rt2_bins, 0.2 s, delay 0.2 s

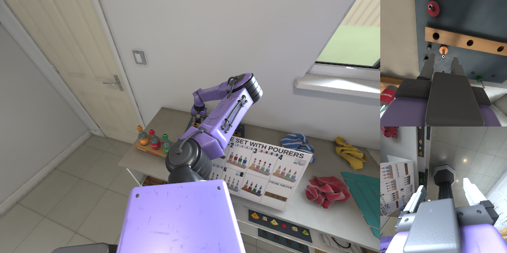R 483 -73 433, 0 0 -100, 0 -100 0, 94. L 169 707 93, 0 0 -100, 92 -38 0, 43. Base. Head 85 46. Camera 57 81 703, 6 69 -72, 100 -9 0

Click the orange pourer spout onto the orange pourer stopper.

0 128 128 128 128 128 128 0 128 129 115 128 128 128 138 128 128 128 128 128
